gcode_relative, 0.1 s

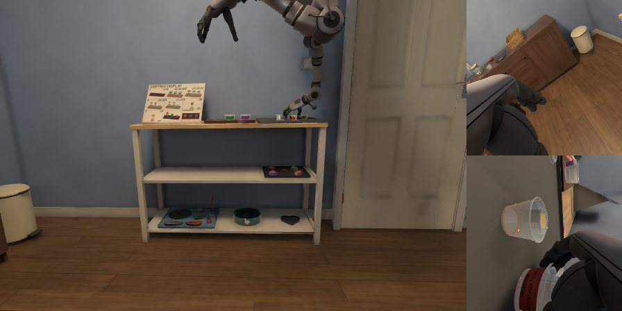R -89 -549 830, 10 -71 -69, 99 14 0, 72, tips 15 3 124, 24 89 125, 5 91 125, -11 40 66, -27 38 59. L 346 287 1141, 0 0 -100, -100 0 0, 96, tips 15 12 123, 26 -105 124, 5 -106 125, -16 -106 122, -40 -102 103. Base. Camera 279 1209 913, 3 -98 -20, -100 -2 -2

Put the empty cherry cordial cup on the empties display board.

T1 G91 G1 X0.0 Y0.0 Z0.0 A0.0 B0.0 C0.0 S63.7
T1 M100 (thumb) 0.0 1.9 0.0
T1 M100 (index) -0.2 -2.5 0.0
T1 M100 (middle) 0.0 -1.9 0.0
